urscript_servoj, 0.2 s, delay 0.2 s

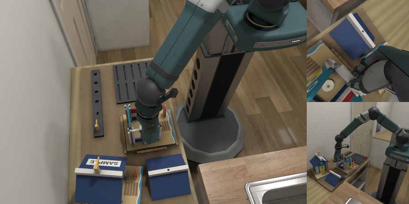R joints 58 51 84 37 -62, 346 -494 1016, -54 -14 -83, 84 -2 -54, 3, tips 15 38 125, 21 55 126, 4 56 125. Torso joints 807. Base. Camera 716 -543 1741, -54 11 -83, 19 98 1
servoj([1.0071, 0.8869, 1.4641, 0.6440, -1.0739])
rq_move(248)
set_thumb([0.015, 0.038, 0.125])
set_index([0.021, 0.055, 0.126])
set_middle([0.004, 0.056, 0.125])
set_torso([0.807])
set_base([0.000, 0.000, 0.0000])

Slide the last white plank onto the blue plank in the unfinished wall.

servoj([1.0115, 0.8838, 1.4766, 0.6337, -1.0785])
rq_move(254)
set_thumb([0.016, 0.042, 0.123])
set_index([0.021, 0.053, 0.125])
set_middle([0.004, 0.054, 0.124])
set_base([0.000, 0.000, -0.0002])
